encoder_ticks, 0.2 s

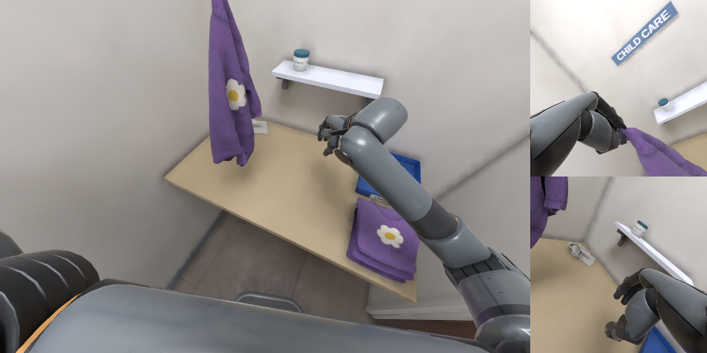R joints 31 41 -30 125 28 -84 48, 574 -117 249, 13 9 -99, 98 14 14, 42, tips 17 17 123, 26 76 125, 6 76 124, -15 76 121. L joints 113 91 -74 123 73 -67 62, 572 178 600, 46 -3 -89, -88 8 -46, 0, tips 16 -39 124, 24 -55 125, 6 -51 126, -13 -48 121. Torso joints 684. Base. Head 8 52. Camera 125 11 632, 61 8 -79, 14 -99 0
2395,2520,1706,3475,2361,1087,2592,42,17,17,123,26,76,125,6,76,124,-15,76,121,3334,3081,1212,3447,2884,1288,2749,0,16,-39,124,24,-55,125,6,-51,126,-13,-48,121,684,0,0,2048,2138,2640

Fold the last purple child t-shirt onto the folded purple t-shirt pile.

2395,2520,1706,3475,2361,1087,2592,41,17,18,123,27,76,124,6,76,124,-16,76,121,3334,3081,1212,3448,2884,1289,2749,0,23,-80,100,22,-29,112,6,-36,118,-12,-48,120,684,0,0,2048,2138,2640
